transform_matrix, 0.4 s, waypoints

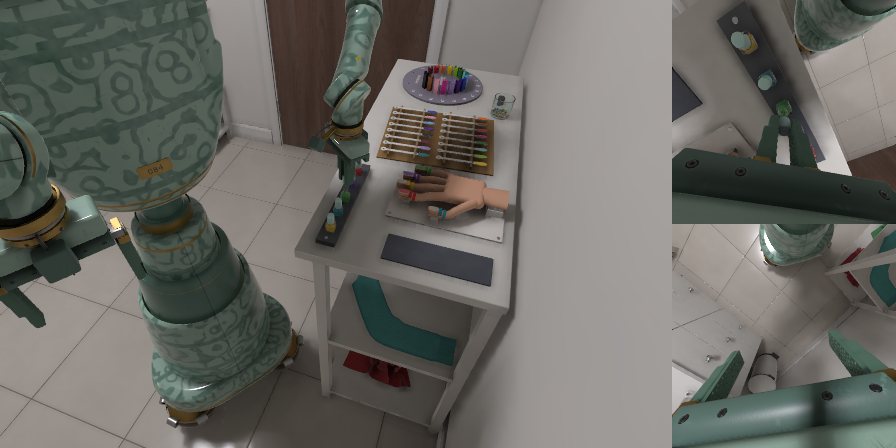R 380 -154 1059, 0 0 -100, 0 100 0, 110. L 222 370 881, 0 1 -100, -99 10 0, 14. Base. Camera 800 -73 1486, -56 40 -72, 59 81 0
right matrix: -1.000 0.000 -0.001 0.380 0.000 1.000 0.000 -0.154 0.001 0.000 -1.000 1.059; gripper: 0.110
left matrix: -0.101 -0.995 -0.003 0.222 -0.995 0.101 0.006 0.370 -0.006 0.004 -1.000 0.881; gripper: 0.014
base: 0.000 0.000 0.000

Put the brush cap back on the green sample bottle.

left matrix: -0.100 -0.995 0.001 0.221 -0.995 0.100 0.004 0.370 -0.004 -0.001 -1.000 0.858; gripper: 0.007
base: 0.000 0.000 -0.001
